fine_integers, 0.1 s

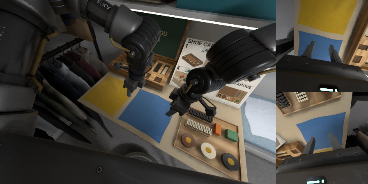R 362 -94 1029, 7 19 -98, -94 35 0, 48. L 433 97 1029, 7 20 -98, 94 -35 0, 48. Base. Head 10 52. Camera 124 13 1426, 61 11 -79, 18 -98 0
36167,-9422,102929,-16904,24360,1789,4800,43275,9718,102913,-24695,-17210,-2593,4801,0,0,0,1760,9070

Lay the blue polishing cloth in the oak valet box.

36183,-9426,100015,-16907,24354,1783,4800,43273,9812,100099,-24699,-17215,-2605,4801,0,0,0,1759,9066
